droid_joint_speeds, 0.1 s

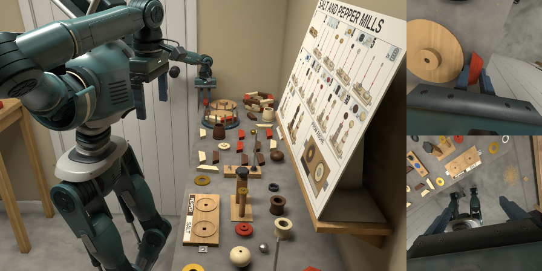R joints 138 52 -100 123 -50 97 -109, 300 -184 366, 0 0 -100, 0 -100 0, 110. L joints 103 115 -119 75 -91 72 -112, 147 713 33, 0 0 -100, -96 -30 0, 23. Torso joints 456. Base. Camera 646 -853 662, -28 85 -45, 95 31 0

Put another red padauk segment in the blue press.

[-0.01, -0.01, 0.00, 0.00, -0.01, -0.01, 0.00, 0.00, 0.03, 0.14, 0.57, 0.28, -0.22, 0.56, 0.47, 1.00, 0.004, 0.000, 0.000, 0.00]
